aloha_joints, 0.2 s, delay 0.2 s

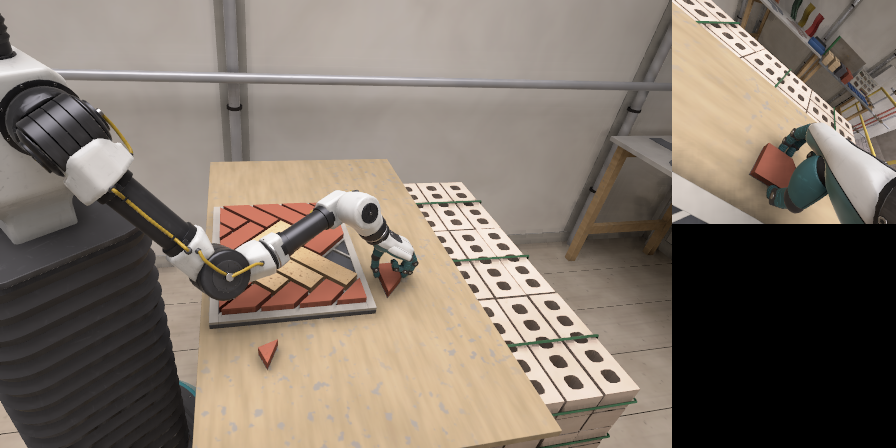R joints 24 27 78 6 -71 32, 540 -483 922, 0 0 -100, 81 -59 0, 50, tips 15 14 124, 24 79 125, 6 80 125, -10 40 66, -21 39 60. Torso joints 424. Base. Camera -198 -885 1616, 65 51 -57, 66 -75 8
[0.416, 0.468, 1.364, 0.103, -1.236, 0.552, 0.52, 0.015, 0.014, 0.124, 0.024, 0.079, 0.125, 0.006, 0.080, 0.125, -0.010, 0.040, 0.066, -0.021, 0.039, 0.060, 0.424, 0.000, 0.000, 0.000]

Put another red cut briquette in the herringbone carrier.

[0.415, 0.468, 1.366, 0.103, -1.236, 0.553, 0.30, 0.018, 0.048, 0.115, 0.022, 0.062, 0.122, 0.006, 0.062, 0.120, -0.010, 0.040, 0.064, -0.021, 0.039, 0.057, 0.424, 0.000, 0.000, 0.000]
